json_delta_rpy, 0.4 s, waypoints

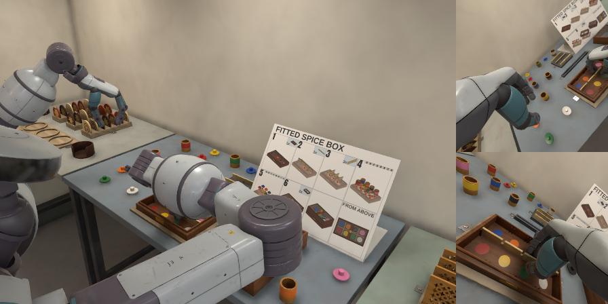R 616 303 833, 6 1 -100, 95 31 6, 20, tips 21 37 153, 34 77 155, 8 78 154. L 496 620 1066, 0 0 -100, -100 0 0, 36, tips 21 -30 153, 30 -86 155, 6 -86 154. Base. Camera 238 -608 1511, 47 77 -43, 86 -51 1

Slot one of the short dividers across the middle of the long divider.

{"right": {"position": {"x": 0.9, "y": 0.5, "z": 19.2}, "thumb": {"thumb_x": 0.1, "thumb_y": -0.3, "thumb_z": 0.1}, "index": {"index_x": 0.0, "index_y": 1.0, "index_z": 0.0}, "middle": {"middle_x": 0.8, "middle_y": 0.6, "middle_z": 0.5}}, "left": {"thumb": {"thumb_x": -0.3, "thumb_y": 0.3, "thumb_z": 0.1}, "index": {"index_x": 0.0, "index_y": -0.2, "index_z": 0.0}, "middle": {"middle_x": 0.0, "middle_y": -0.1, "middle_z": 0.0}}, "base": {"forward": -0.2, "left": 0.0, "turn_left": 0.0}}
